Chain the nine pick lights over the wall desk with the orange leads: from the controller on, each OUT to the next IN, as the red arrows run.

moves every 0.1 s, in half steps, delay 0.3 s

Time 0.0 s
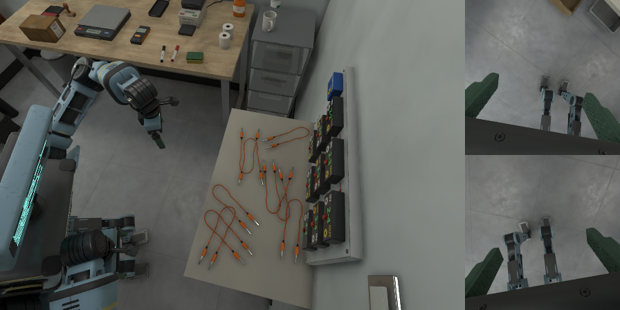C561 R414695265500600500520500402110e428655191 L432677369500600500521500402110e372644411

hold
R500496500 L500496500
R500488500e509514507 L500486500e510510503
R500476500e515516512 L498474500e516510504
R500466500e512504514 L500466500e514498502
R500456500500500498500e508492513 L500456500e512488499
R498446500e506484515 L498446500500500498500e513480495
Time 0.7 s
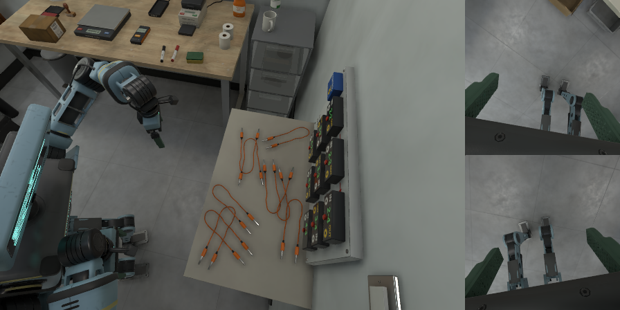C561 R413693265500600500520500402110e428656192 L432675369501600500521500402110e373645412

R500446500e503478512 L498446500e509474493
R500456502e501478510 L500456498e507474493
R500464500500500500500e499478506 L500464498e505474495
R500460500e498474504 L500460500e502470496
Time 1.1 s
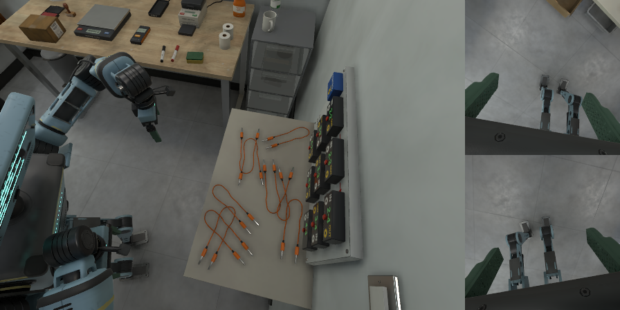C561 R413682265501600500520500402110e430655195 L432664369502600500521500402110e375643411

R498458500e496470503 L498456500e501466494
R498460500e496470503 L498458500e501466494
R500460500500500498500e494470503 L500458500e499464494
R500456500e492466503 L500456500500500498500e495458493
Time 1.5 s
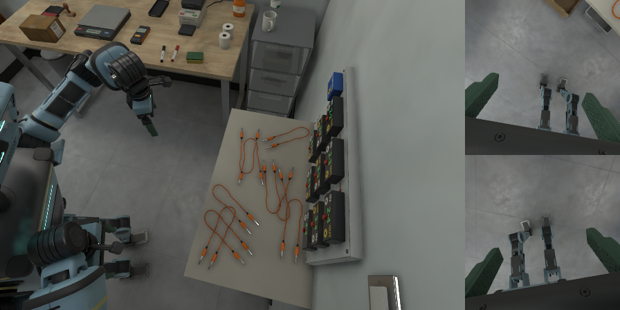C561 R413673265501600500520500402110e430649197 L432655368502600500521500402110e376637410

R500458500e490466501 L498460500e493458495
R498458500e488466501 L498460500e493460493
R500458500e486464500 L500456500e491456491
R500462500e484468500 L500462500e491460491
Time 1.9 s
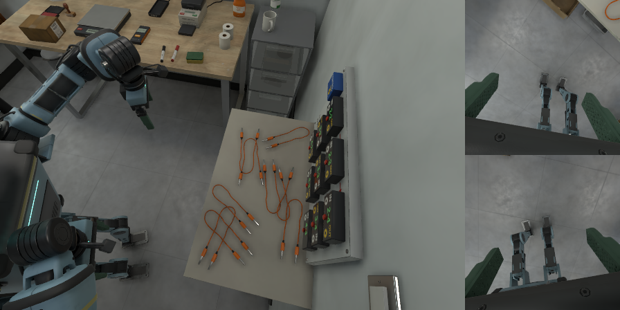C561 R413663265502600500520500402110e428641197 L431644368502600500521500402110e375626408

R500464500e482468500 L500464500e489460489
R500460502e478466499 L500460500e490458485
R500466500e474468499 L500466500e488462482
R502474500e470472496 L502476500e484464480
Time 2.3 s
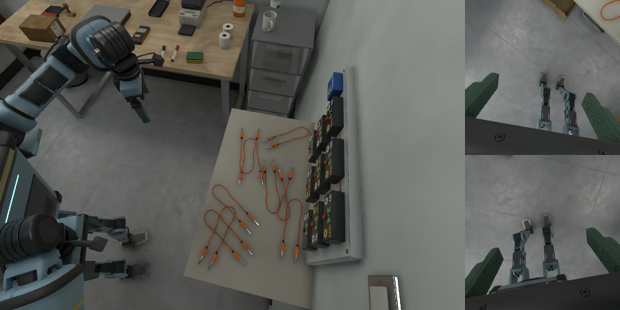C561 R413655265502600500520500402110e426635197 L431636368502600500521500402110e374619407

R502488500500500502500e476486497 L506494501500500502500e490476483
R504500500500500504500e488500501 L506506503500500504500
L504512502
hold
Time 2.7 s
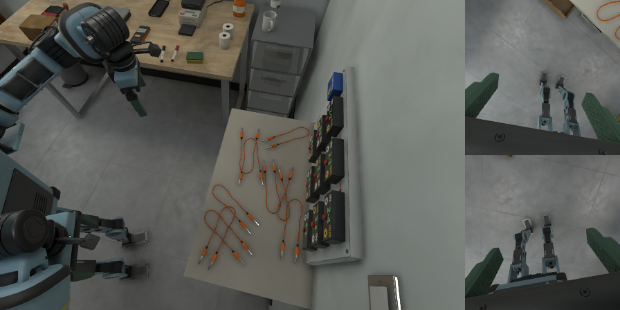C561 R413648265502600500520500402110e419627197 L432629368502600500521499402110e371609402

hold
hold
hold
B501501499
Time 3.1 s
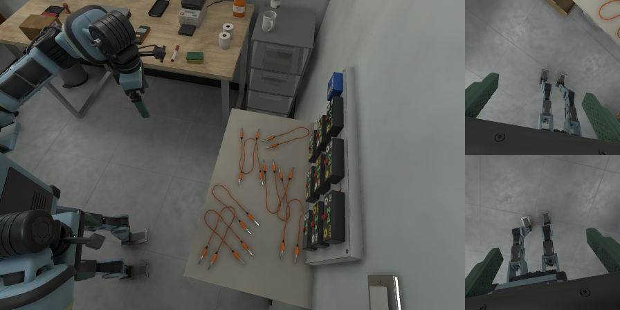C561 R414649265500600500520500402110e419628197 L433631369500600500521500402110e371610402

B505504497
B509509494
B513513491
B517516488
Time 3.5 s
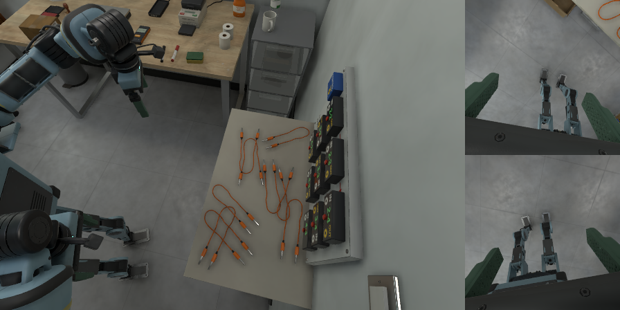C561 R414649265500600500519500402110e419628197 L433631369500600500521500402110e371610402

L502500502 B520519485
B524522483
B527525481
B530528479
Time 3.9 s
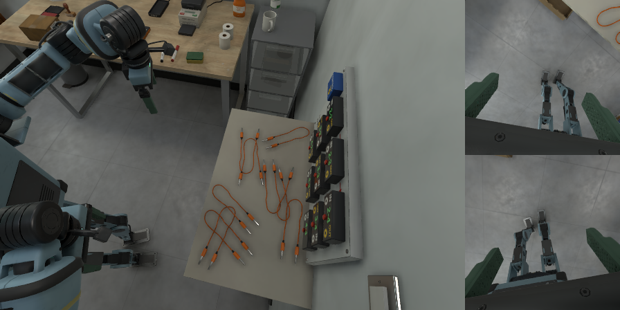C561 R419649271500600500516500401110e421628202 L442631373500600500517500401110e382610409

B532530477
B535532476
R500500500 B537534475
B538536473
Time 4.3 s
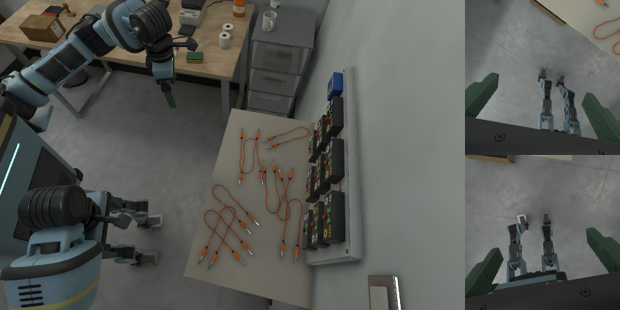C561 R427649278500600500510500401110e425628208 L455631379500600500512500401110e395610416

B539536472
B540537472
B541537472
B541537471
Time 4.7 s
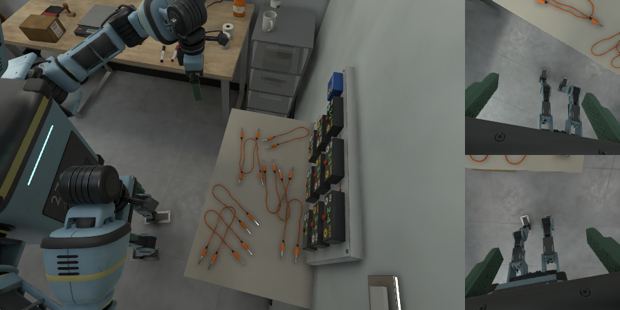C561 R439649287500600500503500400110e431628218 L475631386500600500504500400110e417610428

B540537472
B539536473
B538535474
B536533474
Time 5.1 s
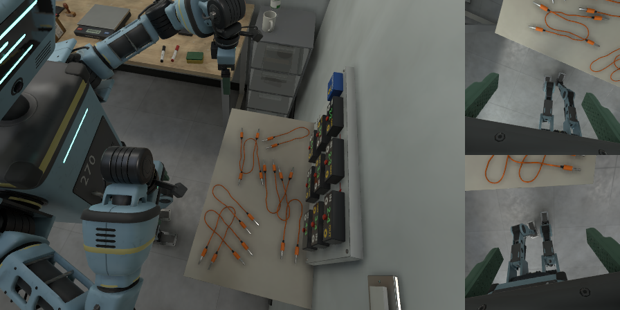C561 R454649297500600500494500400110e440628228 L498631392500600500495500400110e444610438

B534531476
B531529478
B529527480
B526524482
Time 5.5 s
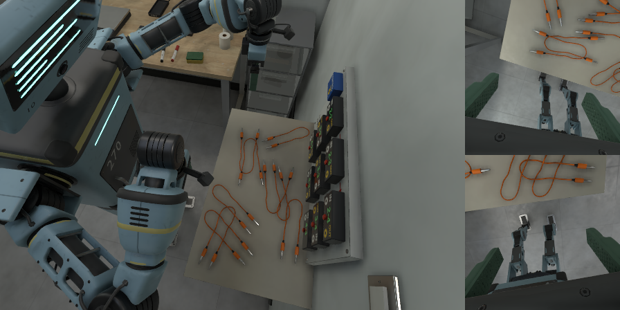C561 R469649305500600500485500401110e450628239 L522631396500600500486500401110e476610448

B522522484
B519518486
B515514489
B511511492
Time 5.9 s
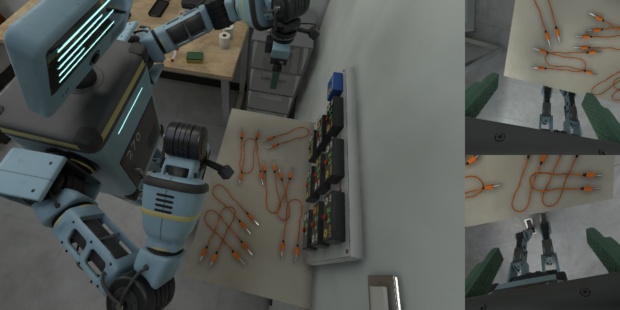C561 R479649309500600500480500402110e456628243 L536631397500600500481500402110e490610451

B508508495
hold
hold
hold
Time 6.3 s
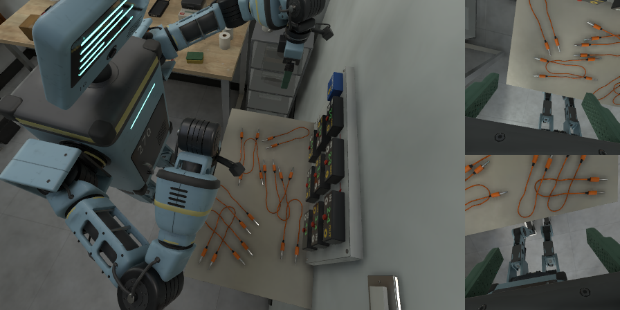C561 R484649311500600500477500403110e460628247 L544631397500600500478500402110e501610453

hold
hold
hold
E502503
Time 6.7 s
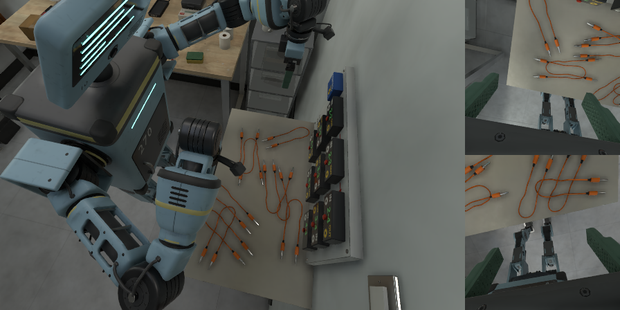C561 R484649311500600500477500403110e460628247 L544630397500600500478500402110e503610453

E510513
E519525
E521528
hold
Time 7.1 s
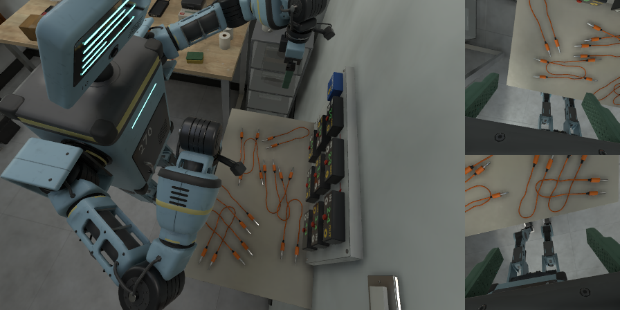C561 R484649312500600500477500403110e460628247 L545631398500600500478500402110e503610453

hold
hold
hold
hold
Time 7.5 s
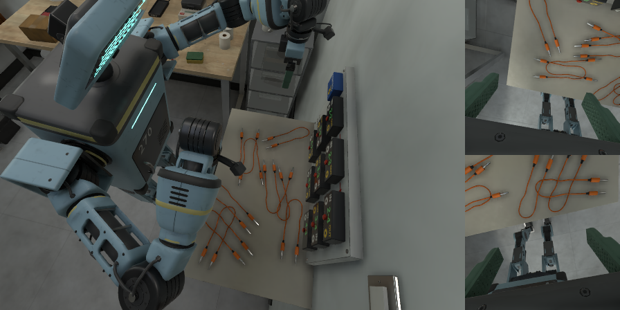C561 R484649312500600500477500403110e460628247 L545631398500600500478500402110e503610453

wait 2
R492522520511496512500e497502497 L465522490488500511500e491502525
R483540543521494522493e494502493 L431542477476500522493e481504550
R477540550526494525500e494500493 L420542473473498527500e478504554
R473530551528494524490e497510495 L421532467471496525492e480512548
R472522549530496524500e500528500 L426522462468494524500e485524542
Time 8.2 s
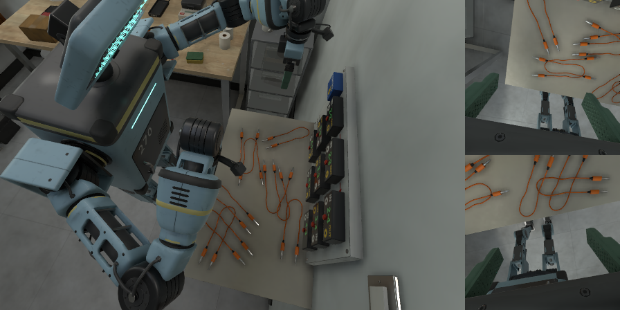C561 R483652314494600505479504402110e460628247 L540634396495600494478493403109e501610459

R472516549530496522494 L433512460468492522492
R472510549528498522500 L439502459468490522500
R472506549528500524493 L444494460468488522493
R474500549530500524500 L448486461468488522500
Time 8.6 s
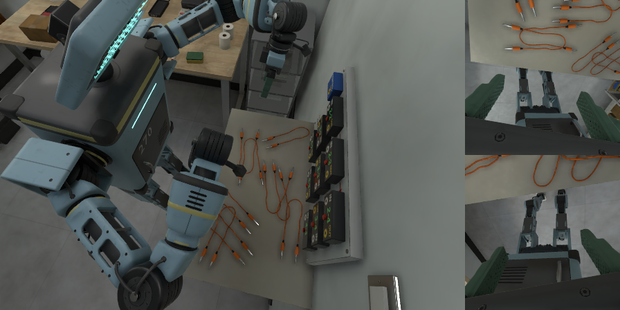C561 R478658324478595523480519404096e460631246 L525640390480595475483472406095e498612466

R476496547530500524493 L452482462470488521492
R477492544528502524500 L457478463470488523500
R481490541523510528493 L459472466470486523493
R487494525495536540500 L462468470473486525500e486514520
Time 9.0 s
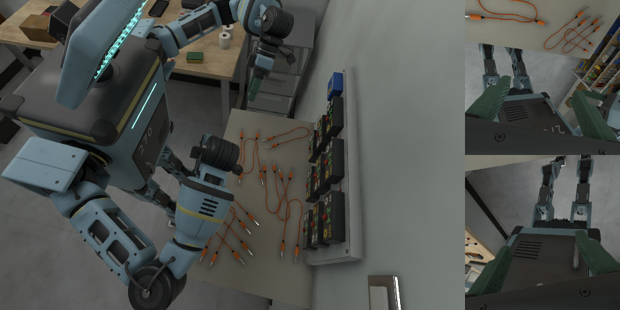C561 R472659337461580545476538411077e460642248 L511638380468580450499447416074e495620473

R496498509463560554493 L465464471473488525493e488512517
R500498500450570559500 L467462473473488525500e488514517
R500502498448572561493 L472464476475486526492
R500500498446572562500e495454489 L475456479476486528500
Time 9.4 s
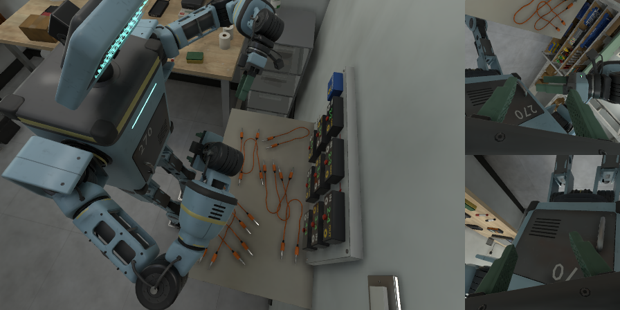C561 R468657344452567557450532420063e460644249 L502632373461561431518432429059e492623477

R500500500446572562494 L479456482478488528493
R502500500446572562500 L484456485478488528500
R500500500446572562493 L487458489478488530493
R500500500448572559500 L492454492478488530500
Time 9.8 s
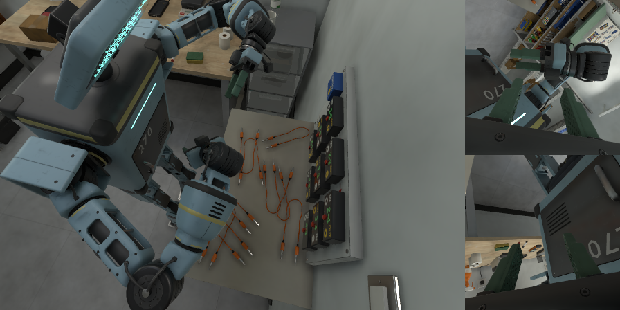C561 R468657343451567556414473458049e459635246 L496623368459539418539426445044e490627480

R500500500448572559500e495452495 L496454493480488529500
R500500500446572562500 L501456494480486529500
R500500500446574562500 L505456495480486529500
R500500500446574562500 L510458498480488531500
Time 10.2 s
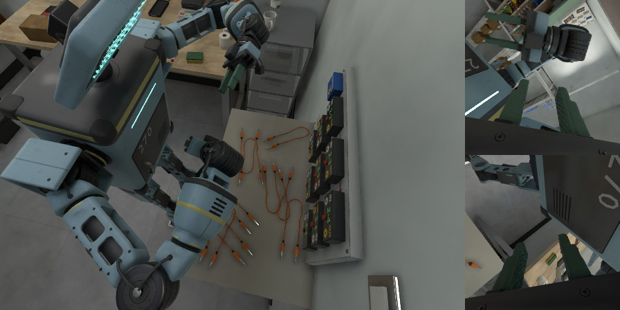C561 R469657344451567557426434515042e458628245 L494615365460519410557428460036e488629482

R500500500446572562500 L515460501480488531500
R500500500446572562500e494448510 L519462502482486531500e490508509
R500500500446572562500 L522462505482486531500
R500500500448572559500 L526466506484486530500
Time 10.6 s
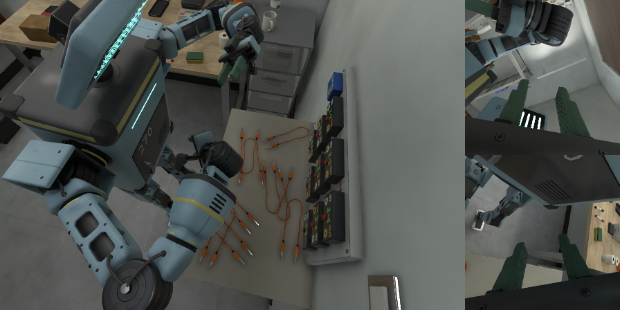C561 R468657344452566557494432574042e457616246 L495604364468495405577441478036e486634485

R500502500446572562500 L532472507485486532500
R500500500446572562500 L535472508485486532500
R500498502452566558500e494448520 L537476510485484532500
R493492516480542546500 L540478513484484530500
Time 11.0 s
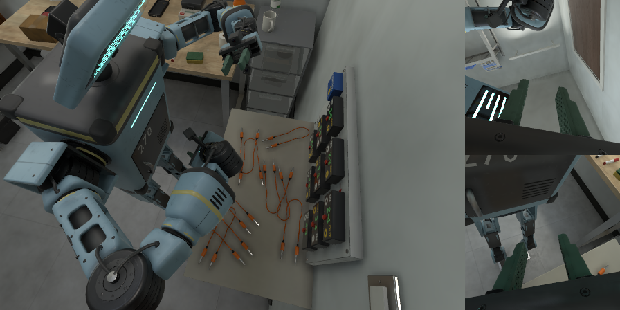C561 R469658344452567557553470579042e456608248 L500597365480479404589456491036e485635486

R489484531510520533500 L544482514484484530500
R488478538523510528500 L546486514487484532500
R492476537527508527500 L548492514487484532500
R495474534526508525500 L551496517487484532500
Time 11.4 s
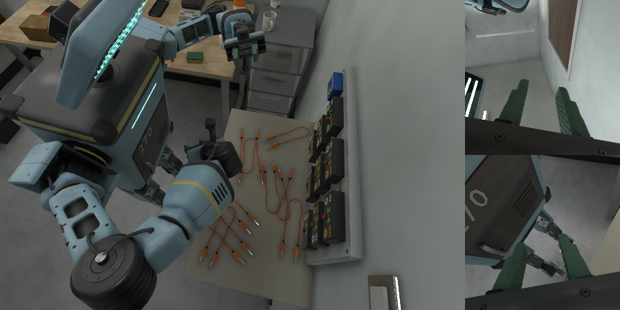C561 R468657345450563559585521549042e455599251 L508591368498465406598479505036e484640486

R499472533524510525500 L554500520489482531500
R505472530523510528500 L554504520491482531500
R509470529523512528500 L554510520491482533500
R514470526521512528500 L556516522491482533500
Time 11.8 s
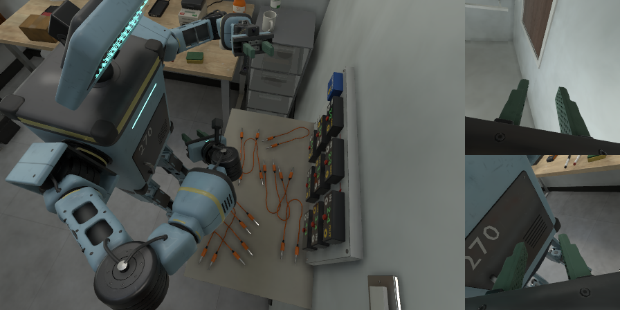C561 R466652353444540573583529548042e459609250 L518589371518458411598504518036e484645486

R518468523521512528500 L555520524491480531500
R522468524519514529500 L555526526491480533500
R525470521519516529500 L553528527493480532500e499518494
R529472518517516531500 L553532527495480532500
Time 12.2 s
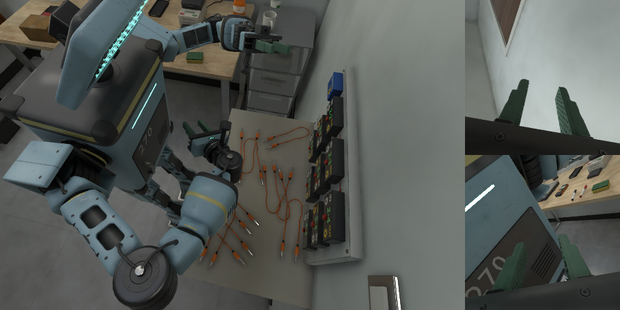C561 R468645359445516582580538546042e461619249 L530591376540459418591529530036e483648485

R535474517517516531500 L551538525495480532500
R539474516515516531500 L549544528497480531500
R542476513513516530500 L546548530497480531500
R546478512513516530500 L542550531497480533500
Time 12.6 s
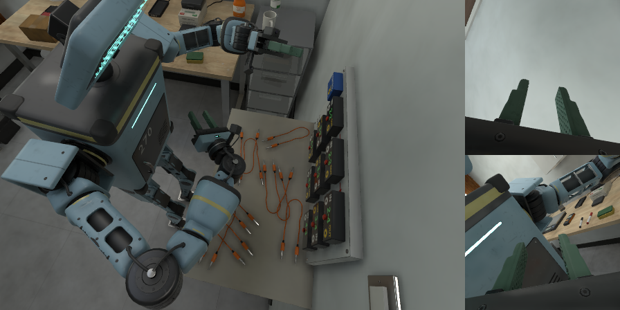C561 R474639364454493588575549544042e462627250 L542597381560467427576551540036e483652484

R547482510512516532500 L540554530499480533500
R549486509510516533500 L538558530501482533500
R553490508510516533500 L534560531501482533500
R555494506510516533500 L528564531502482534500
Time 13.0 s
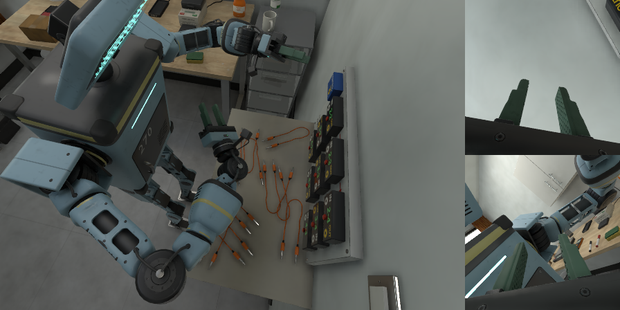C561 R483633367468474591568561541042e463636251 L553608388577483438554569548036e483653484

R557498505508516533500 L523566530504482534500
R557500505505516532500e502522508 L519568529504482534500
R559504505503516532500e502520508 L515570529506484534500
R558510503504516534500e500524508 L511572528506486536500
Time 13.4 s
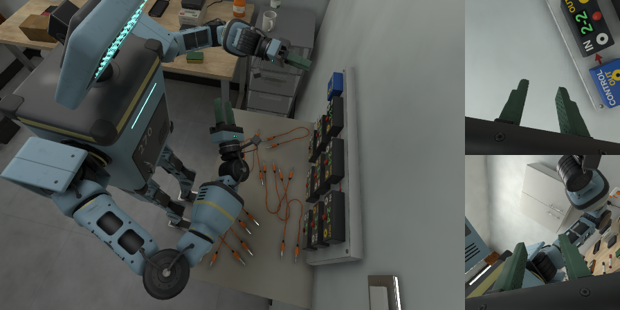C561 R496631369490461591554575538042e463645253 L561623395587507451525580555036e482652485

R558514503504516534500e498528509 L506572525506486536500
R556518504502514534500e498528509 L499574523506488536500
R556522502500514535500 L497574521506490536500
R556526502500514535500 L492572518507492537500
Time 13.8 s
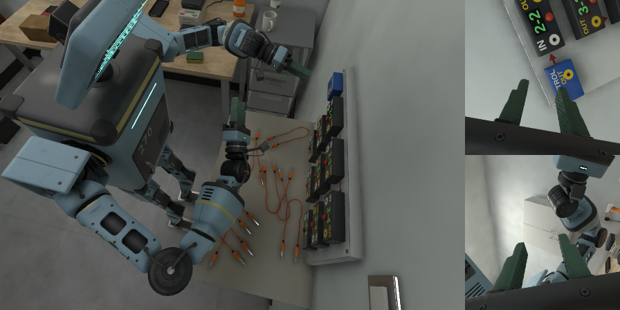C561 R507632369508458590540585536042e464648254 L564636401588528461501581559036e482652485

R554530502498512535500 L487570513505494538500
R549534501498512535500 L482568510505496538500
R548536501498512535500 L479568507505498538500
R544540502496510536500 L476566501503500538500
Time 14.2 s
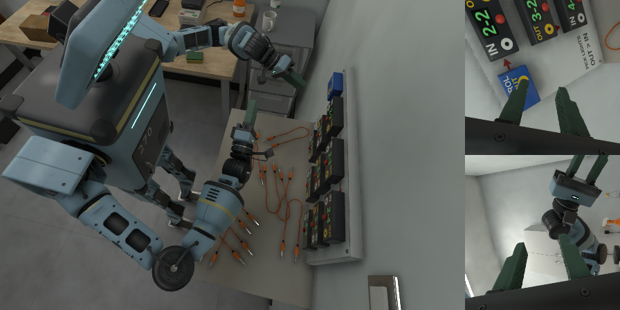C561 R519637370528462588520592533042e463654256 L563652405579553469474574562036e483652484

R541542501494508534500 L472562496501502539500
R537544502494508534500 L470558493500504537500
R535546502494510534500 L469554489498504537500
R529550502494508536500 L468552487496506538500
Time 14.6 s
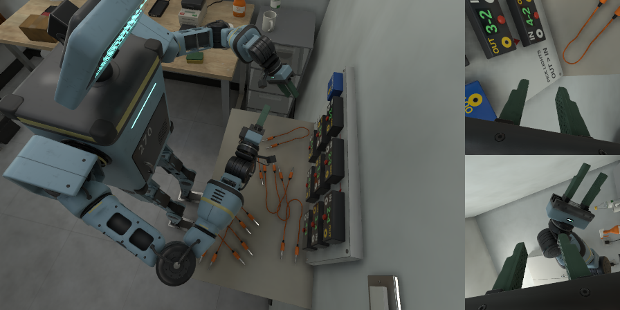C561 R530645370544474586497595530042e463660259 L559667407561574472454562563036e484653482

R526552498492506537500 L468548485496508538500
R522550499492506535500 L467542483494508536500
R517552502492506535500 L469540480494508536500
R511552502492504537500 L469538482494508536500
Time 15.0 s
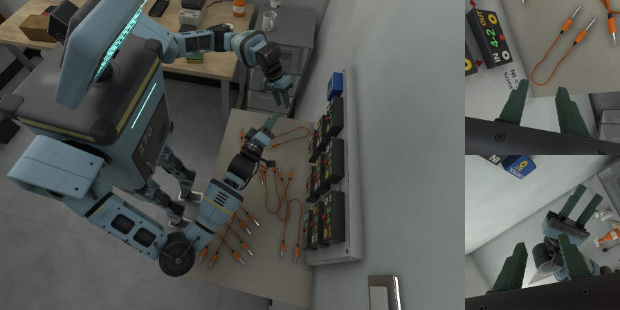C561 R538657371554494584470592526042e459676268 L551681404533589469439546565036e487656478

R507550503490504537500 L471536482494510536500
R502550502490502535500 L476536483494510536500
R498548500490500535500 L480538486496510536500
R494546499490500535500 L487540489498510537500
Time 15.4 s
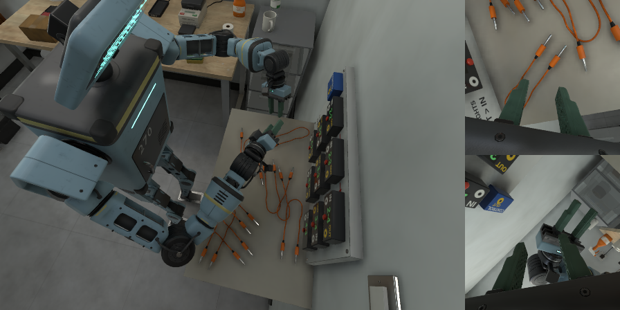C561 R541666371556512582450583523042e459679272 L545688400509593464433533567036e489658474

R490544500490500535500 L494544493500512537500
R485542499490500535500 L500546500502512534500
R483534498491498533500 L503544505503512532500
R487520499494498520500 L503526503503508520500
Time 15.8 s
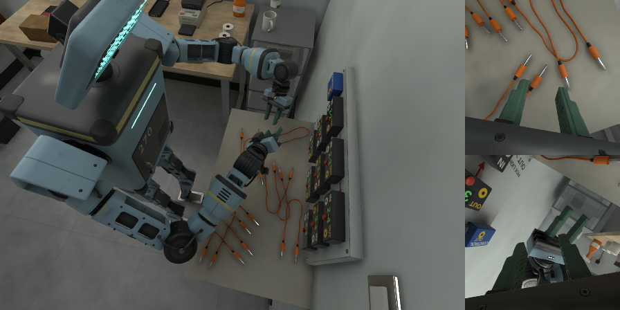C561 R540677371551532580429568518042e461678274 L541697397480590461432516572036e493662466

R496506499497500507500
L500500502
hold
hold
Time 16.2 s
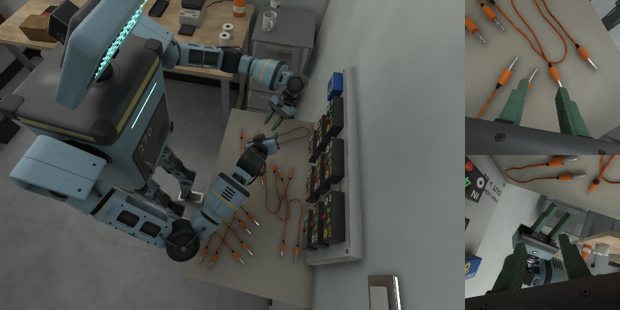C561 R537684371542548577416552513042e462676275 L541705397457583465437500577036e498663455

hold
R491512498495498515500e509486496 L519538496
R481520496492496528500 L533570492
R487516495495498522500 L525556494
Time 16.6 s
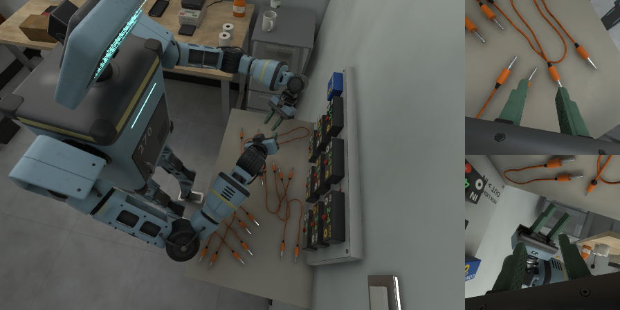C561 R537684371542548577415552513042e462676275 L541705398458584465436500577036e498663455

R496504499
hold
L498500500
hold
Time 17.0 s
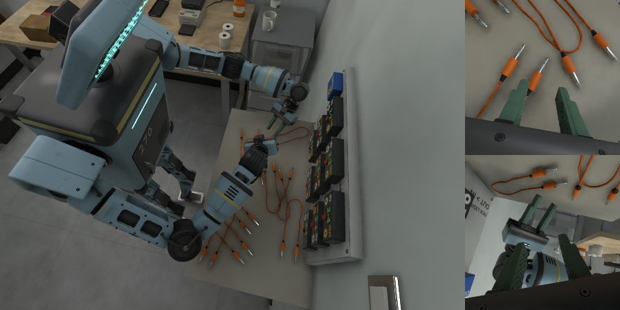C561 R535687370534556576409540511042e464674275 L546715396457584465437500577036e499665449

hold
L502502498
R500500500
hold
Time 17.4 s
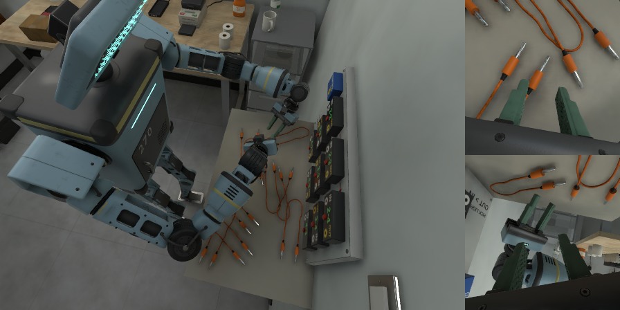C561 R534687370534556576409540511042e464674275 L546715397458584465436500577036e499665449

hold
L506506492500498500500
L509514484
L500520482
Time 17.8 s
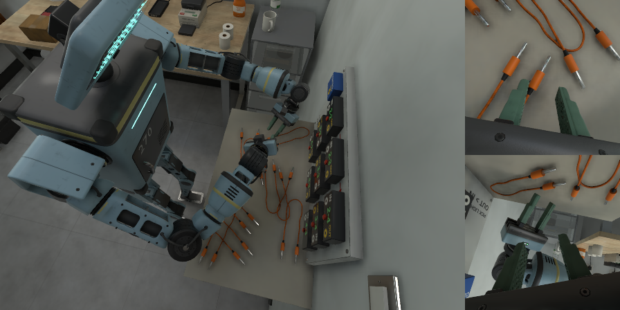C561 R535687370534556576409540511042e464674275 L546715396458584465436500577036e500665448

L491524488
R500500500 L488526491
L490522490
L492512494
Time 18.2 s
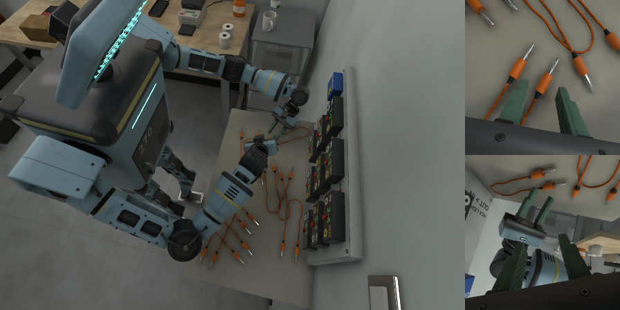C561 R535687370534556576409540511042e464674275 L547719393458584465436500577036e500666445

hold
hold
L498506498500500502463
hold
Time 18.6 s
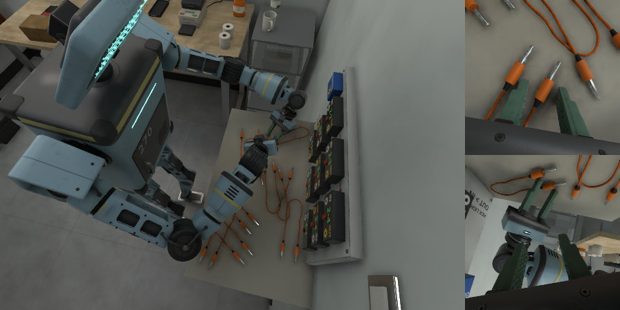C561 R535687370534556576409540511042e464674275 L545722392459584465436500576036e499668445

hold
hold
hold
hold
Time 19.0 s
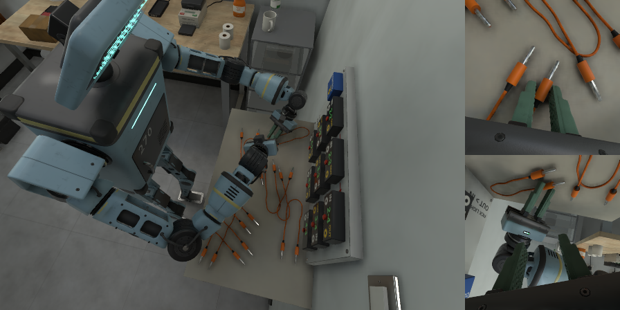C561 R535687370534556576409540511042e464674275 L545722392459584464435501576013e499668445

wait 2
L497472503502496502500
L496438501502492502500
L500412498503480503500
L497410497506470507500e500470535
L497412497506466507500
